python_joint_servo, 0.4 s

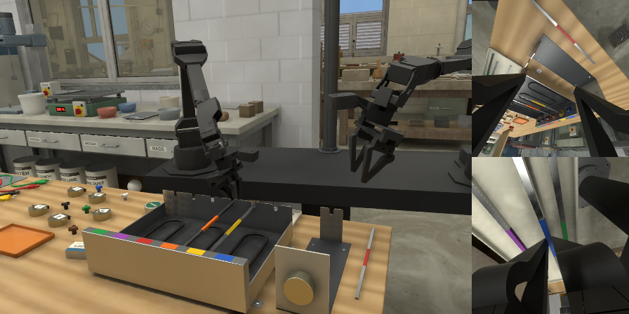R joints 35 11 128 29 31 -70, 328 -223 828, 5 34 -94, -99 15 0, 5. L joints 37 32 59 13 71 -39, 488 92 989, 11 -35 -93, 96 28 1, 66. Camera 1230 69 1239, -91 -29 -28, -29 96 -5
right.servo_j([0.607, 0.185, 2.230, 0.503, 0.538, -1.224])
right.gripper.move(0.005)
left.servo_j([0.647, 0.553, 1.037, 0.229, 1.246, -0.681])
left.gripper.move(0.066)

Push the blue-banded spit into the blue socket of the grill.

right.servo_j([0.608, 0.209, 2.240, 0.527, 0.514, -1.245])
right.gripper.move(0.020)
